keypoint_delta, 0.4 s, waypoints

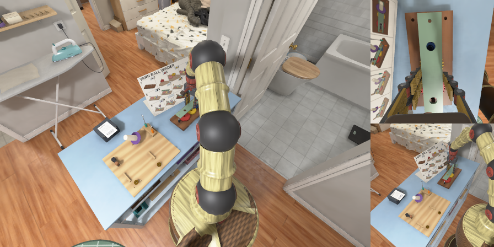R 41 853 740, 0 100 -1, 74 0 -67, 47. Base. Camera 967, 0 83 56, 100 0 0

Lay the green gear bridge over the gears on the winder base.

R497502498507500495494500507 B500500500
